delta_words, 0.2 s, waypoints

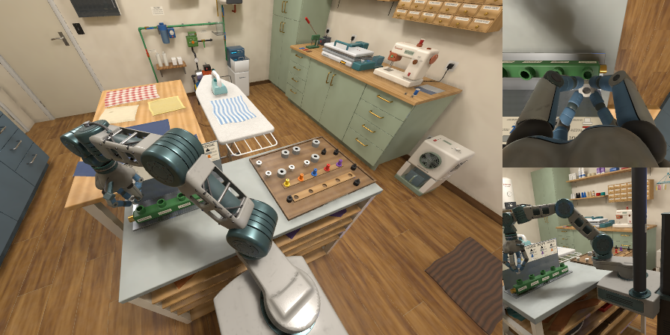R -430 556 387, 0 100 0, -93 0 36, 22, tips 0 -19 156, 20 0 157, 0 22 157, -21 0 157. Base. Head -23 46. Camera 703, 0 72 70, 100 0 0

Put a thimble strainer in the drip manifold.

R left 3 tipaway 0 close 15t500509496i486500493m500486493r514500493 B500500500
